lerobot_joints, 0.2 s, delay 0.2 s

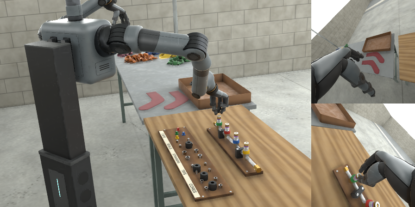R joints 49 76 -94 97 17 -33 99, 574 -370 127, 1 0 -100, 97 -23 1, 10, tips 17 31 124, 24 57 125, 6 59 125, -13 40 67. L joints 48 67 -20 123 63 -97 51, 560 230 530, 0 0 -100, -100 0 0, 96, tips 17 13 122, 29 -106 123, 6 -107 125, -18 -107 121. Torso joints 876. Base. Camera -1036 -1279 841, 73 59 -34, 61 -79 -7
{"right_j1.pos": 49.2, "right_j2.pos": 76.5, "right_j3.pos": -93.7, "right_j4.pos": 97.2, "right_j5.pos": 17.4, "right_j6.pos": -32.9, "right_j7.pos": 98.9, "right_grip.pos": 10, "right_thumb_x.pos": 17.2, "right_thumb_y.pos": 31.4, "right_thumb_z.pos": 123.9, "right_index_x.pos": 24.3, "right_index_y.pos": 56.7, "right_index_z.pos": 125.2, "right_middle_x.pos": 5.6, "right_middle_y.pos": 58.8, "right_middle_z.pos": 124.6, "right_ring_x.pos": -13.1, "right_ring_y.pos": 40.3, "right_ring_z.pos": 66.8, "left_j1.pos": 47.9, "left_j2.pos": 66.5, "left_j3.pos": -19.5, "left_j4.pos": 123.4, "left_j5.pos": 63.1, "left_j6.pos": -97.3, "left_j7.pos": 51.3, "left_grip.pos": 100, "left_thumb_x.pos": 17.0, "left_thumb_y.pos": 12.7, "left_thumb_z.pos": 122.0, "left_index_x.pos": 29.1, "left_index_y.pos": -106.0, "left_index_z.pos": 123.5, "left_middle_x.pos": 5.6, "left_middle_y.pos": -106.9, "left_middle_z.pos": 124.6, "left_ring_x.pos": -18.0, "left_ring_y.pos": -107.0, "left_ring_z.pos": 121.0, "t1.pos": 876.4, "forward.pos": 0.0, "left.pos": 0.0, "turn_left.pos": 0.0}

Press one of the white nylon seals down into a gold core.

{"right_j1.pos": 49.4, "right_j2.pos": 76.1, "right_j3.pos": -94.5, "right_j4.pos": 96.7, "right_j5.pos": 16.6, "right_j6.pos": -32.5, "right_j7.pos": 99.9, "right_grip.pos": 0, "right_thumb_x.pos": 17.2, "right_thumb_y.pos": 41.0, "right_thumb_z.pos": 124.0, "right_index_x.pos": 23.8, "right_index_y.pos": 51.3, "right_index_z.pos": 124.8, "right_middle_x.pos": 5.6, "right_middle_y.pos": 51.3, "right_middle_z.pos": 124.7, "right_ring_x.pos": -13.1, "right_ring_y.pos": 41.0, "right_ring_z.pos": 66.8, "left_j1.pos": 47.9, "left_j2.pos": 66.5, "left_j3.pos": -19.5, "left_j4.pos": 123.3, "left_j5.pos": 63.1, "left_j6.pos": -97.4, "left_j7.pos": 51.3, "left_grip.pos": 100, "left_thumb_x.pos": 17.0, "left_thumb_y.pos": 12.7, "left_thumb_z.pos": 122.0, "left_index_x.pos": 29.1, "left_index_y.pos": -106.0, "left_index_z.pos": 123.5, "left_middle_x.pos": 5.6, "left_middle_y.pos": -106.9, "left_middle_z.pos": 124.6, "left_ring_x.pos": -18.0, "left_ring_y.pos": -107.0, "left_ring_z.pos": 121.0, "t1.pos": 876.2, "forward.pos": -0.1, "left.pos": 0.0, "turn_left.pos": 0.0}
